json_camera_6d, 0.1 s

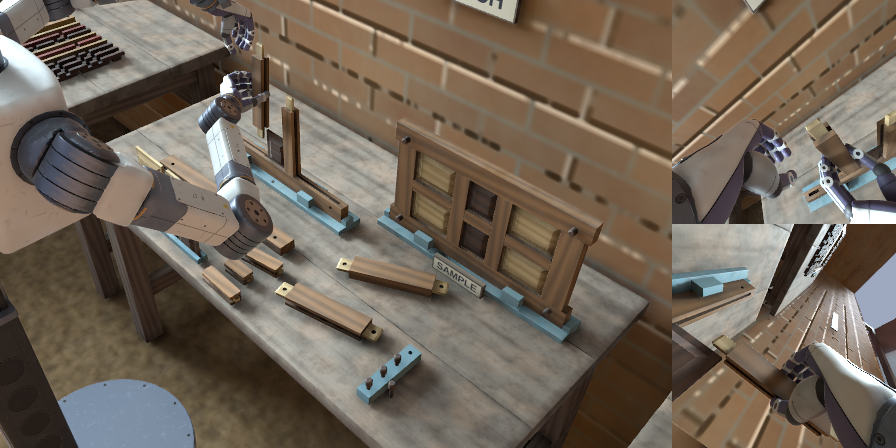R -189 -320 1650, 70 -34 62, -71 -37 60, 28, tips 14 25 124, 21 69 125, 4 67 125, -12 65 122, -27 66 109. L -234 -427 1629, 0 75 66, -72 46 -52, 20, tips 15 -29 124, 21 -64 125, 4 -64 125, -12 -65 121, -28 -67 109. Base. Camera 1098, 1 -75 -66
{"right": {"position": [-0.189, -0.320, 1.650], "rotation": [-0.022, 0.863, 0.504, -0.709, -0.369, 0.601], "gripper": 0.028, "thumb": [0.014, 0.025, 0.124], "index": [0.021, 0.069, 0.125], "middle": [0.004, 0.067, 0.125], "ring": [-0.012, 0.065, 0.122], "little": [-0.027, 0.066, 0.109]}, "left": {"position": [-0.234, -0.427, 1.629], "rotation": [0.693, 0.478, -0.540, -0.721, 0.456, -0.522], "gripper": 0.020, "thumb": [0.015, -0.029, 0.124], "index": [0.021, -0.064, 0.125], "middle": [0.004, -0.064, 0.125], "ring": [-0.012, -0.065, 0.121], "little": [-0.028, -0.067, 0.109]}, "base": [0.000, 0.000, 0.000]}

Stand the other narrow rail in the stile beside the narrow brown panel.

{"right": {"position": [-0.186, -0.319, 1.648], "rotation": [0.021, 0.841, 0.541, -0.703, -0.372, 0.606], "gripper": 0.013, "thumb": [0.014, 0.043, 0.120], "index": [0.020, 0.059, 0.122], "middle": [0.005, 0.063, 0.124], "ring": [-0.012, 0.061, 0.121], "little": [-0.027, 0.066, 0.109]}, "left": {"position": [-0.234, -0.427, 1.629], "rotation": [0.691, 0.479, -0.541, -0.723, 0.454, -0.521], "gripper": 0.020, "thumb": [0.015, -0.029, 0.125], "index": [0.021, -0.064, 0.125], "middle": [0.004, -0.064, 0.125], "ring": [-0.012, -0.065, 0.122], "little": [-0.028, -0.067, 0.109]}, "base": [0.000, 0.000, 0.000]}
